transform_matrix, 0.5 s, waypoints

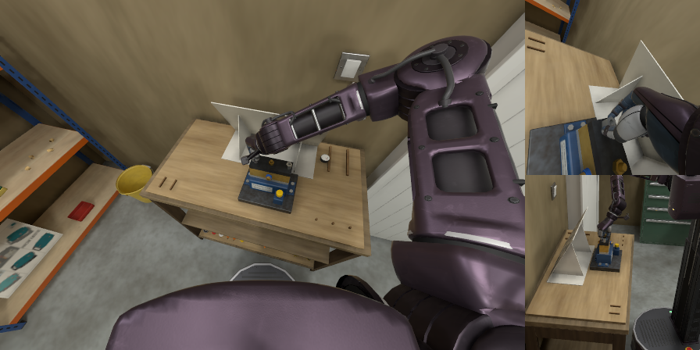R 486 27 193, 1 0 -100, 88 47 1, 4, tips 13 28 105, 13 54 106, 5 37 62, -9 34 55, -18 32 50. Base. Head 0 57. Camera 121 -2 654, 54 0 -84, 0 -100 0
matrix: -0.473 0.881 0.007 0.486 0.881 0.473 0.000 0.027 -0.003 0.006 -1.000 0.193; gripper: 0.004; thumb: 0.013 0.028 0.105; index: 0.013 0.054 0.106; middle: 0.005 0.037 0.062; ring: -0.009 0.034 0.055; little: -0.018 0.032 0.050
base: 0.000 0.000 0.000
head: 0.001 0.997

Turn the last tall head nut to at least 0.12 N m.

matrix: -0.133 0.991 0.004 0.487 0.991 0.133 0.001 0.027 0.000 0.004 -1.000 0.193; gripper: 0.000; thumb: 0.017 0.062 0.086; index: 0.020 0.021 0.087; middle: 0.005 0.037 0.057; ring: -0.009 0.034 0.051; little: -0.018 0.033 0.046
head: -0.001 0.997
